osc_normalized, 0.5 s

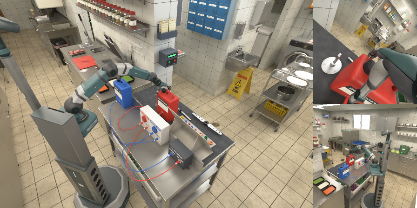R 640 -434 239, 0 -1 -100, 80 -60 1, 96, tips 12 -22 117, 21 120 114, 4 120 116. Base. Camera -555 -802 1138, 72 26 -64, 34 -94 1

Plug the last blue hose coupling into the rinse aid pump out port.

[-0.015, -0.006, -0.063, -0.047, -0.001, 0.043, -1.00, 0.000, 0.000, 0.000, -0.003, -0.025, 0.014, 0.005, -0.002, 0.009, 0.000, 0.000, 0.000]
